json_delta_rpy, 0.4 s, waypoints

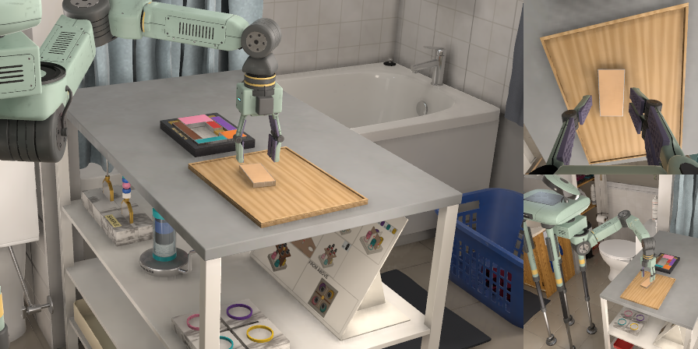R 705 46 66, 0 1 -100, 98 -18 0, 61. Base. Camera -121 -1435 745, 45 80 -39, 88 -48 4

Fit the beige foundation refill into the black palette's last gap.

{"arm": {"position": {"x": 1.5, "y": -1.9, "z": -31.8}, "rotation": {"roll": -0.6, "pitch": 0.3, "yaw": 0.4}}}
